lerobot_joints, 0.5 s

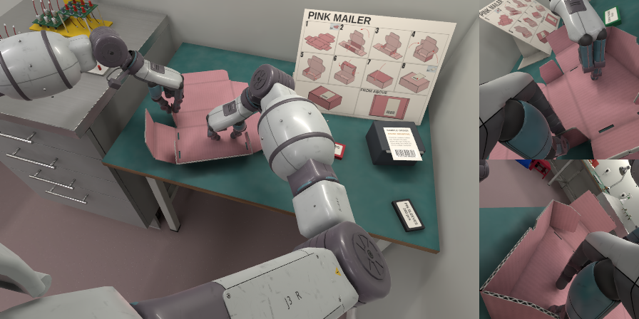R joints 47 39 -41 82 87 -74 -94, 674 -201 24, 25 10 -96, -33 94 1, 15, tips 21 33 153, 23 83 155, 9 54 93. L joints 64 28 -68 83 69 -52 -19, 720 -25 60, 1 -2 -100, -44 90 -2, 0, tips 22 -46 153, 25 -64 155, 9 -55 79. Torso joints 549. Base. Camera 103 -372 740, 56 12 -82, 21 -98 0
{"right_j1.pos": 46.8, "right_j2.pos": 38.5, "right_j3.pos": -41.4, "right_j4.pos": 82.2, "right_j5.pos": 87.3, "right_j6.pos": -74.3, "right_j7.pos": -94.5, "right_grip.pos": 13, "right_thumb_x.pos": 21.0, "right_thumb_y.pos": 32.6, "right_thumb_z.pos": 153.1, "right_index_x.pos": 22.8, "right_index_y.pos": 82.7, "right_index_z.pos": 154.9, "right_middle_x.pos": 8.7, "right_middle_y.pos": 54.1, "right_middle_z.pos": 92.5, "left_j1.pos": 64.3, "left_j2.pos": 27.9, "left_j3.pos": -67.8, "left_j4.pos": 83.2, "left_j5.pos": 69.3, "left_j6.pos": -52.3, "left_j7.pos": -18.7, "left_grip.pos": 0, "left_thumb_x.pos": 21.8, "left_thumb_y.pos": -45.7, "left_thumb_z.pos": 153.0, "left_index_x.pos": 25.3, "left_index_y.pos": -64.0, "left_index_z.pos": 154.8, "left_middle_x.pos": 8.7, "left_middle_y.pos": -54.8, "left_middle_z.pos": 78.9, "t1.pos": 548.6, "forward.pos": 0.0, "left.pos": 0.0, "turn_left.pos": 0.0}

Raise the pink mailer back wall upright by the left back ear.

{"right_j1.pos": 46.6, "right_j2.pos": 37.8, "right_j3.pos": -41.8, "right_j4.pos": 80.6, "right_j5.pos": 87.0, "right_j6.pos": -74.0, "right_j7.pos": -95.5, "right_grip.pos": 14, "right_thumb_x.pos": 25.9, "right_thumb_y.pos": 33.0, "right_thumb_z.pos": 153.9, "right_index_x.pos": 22.7, "right_index_y.pos": 86.6, "right_index_z.pos": 156.2, "right_middle_x.pos": 8.7, "right_middle_y.pos": 53.8, "right_middle_z.pos": 92.4, "left_j1.pos": 64.4, "left_j2.pos": 29.7, "left_j3.pos": -70.0, "left_j4.pos": 90.8, "left_j5.pos": 58.9, "left_j6.pos": -51.3, "left_j7.pos": -10.9, "left_grip.pos": 0, "left_thumb_x.pos": 22.8, "left_thumb_y.pos": -59.9, "left_thumb_z.pos": 148.0, "left_index_x.pos": 27.8, "left_index_y.pos": -48.0, "left_index_z.pos": 148.9, "left_middle_x.pos": 8.7, "left_middle_y.pos": -55.1, "left_middle_z.pos": 78.8, "t1.pos": 547.4, "forward.pos": 0.0, "left.pos": -0.1, "turn_left.pos": 0.0}
